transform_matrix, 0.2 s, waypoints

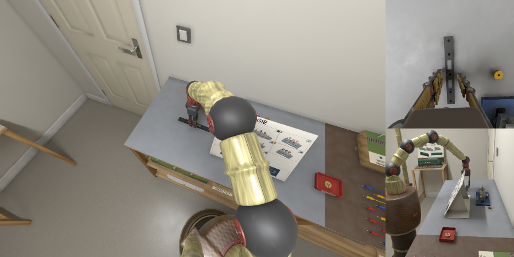R 419 594 40, 0 -1 -100, 94 34 0, 40. Base. Camera 25 245 885, 36 33 -87, 68 -73 0
matrix: -0.337 0.941 -0.003 0.419 0.941 0.337 -0.007 0.594 -0.006 -0.005 -1.000 0.040; gripper: 0.040
base: 0.000 0.000 0.000

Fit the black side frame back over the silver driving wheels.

matrix: -0.337 0.941 -0.003 0.420 0.941 0.337 -0.007 0.594 -0.006 -0.005 -1.000 0.028
